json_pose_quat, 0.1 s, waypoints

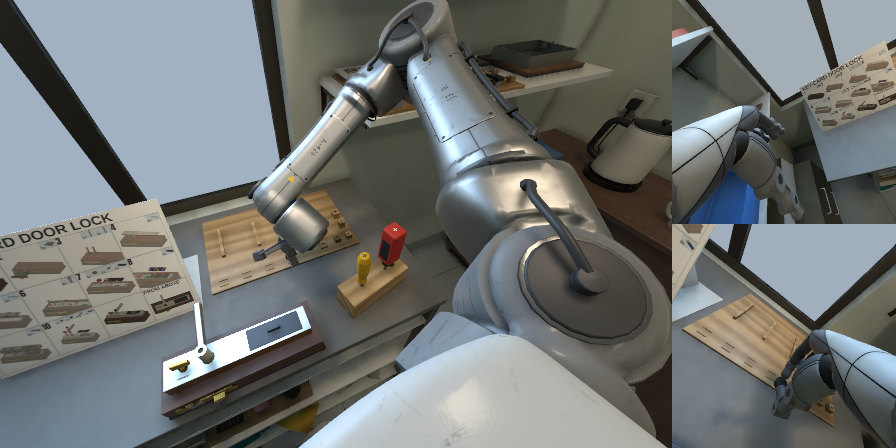R 512 -218 123, 0 0 -100, 97 -26 0, 5, tips 17 36 122, 18 65 124, 7 49 68, -11 46 60. L 405 514 466, 0 0 -100, -100 0 0, 104, tips 9 10 133, 25 -112 135, 7 -113 135, -11 -113 131. Base. Head -39 46. Camera 117 -49 665, 54 -44 -72, -63 -78 0
{"right": {"position": [0.512, -0.218, 0.123], "rotation": [0.001, 0.792, 0.610, 0.001], "gripper": 0.005, "thumb": [0.017, 0.036, 0.122], "index": [0.018, 0.065, 0.124], "middle": [0.007, 0.049, 0.068], "ring": [-0.011, 0.046, 0.060]}, "left": {"position": [0.405, 0.514, 0.466], "rotation": [0.001, 0.707, -0.707, 0.000], "gripper": 0.104, "thumb": [0.009, 0.010, 0.133], "index": [0.025, -0.112, 0.135], "middle": [0.007, -0.113, 0.135], "ring": [-0.011, -0.113, 0.131]}, "base": [0.000, 0.000, 0.000], "head": [-0.678, 0.800]}

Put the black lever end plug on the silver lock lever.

{"right": {"position": [0.495, -0.173, 0.135], "rotation": [0.002, 0.790, 0.613, 0.000], "gripper": 0.000, "thumb": [0.017, 0.042, 0.120], "index": [0.019, 0.059, 0.121], "middle": [0.007, 0.048, 0.068]}, "head": [-0.664, 0.798]}
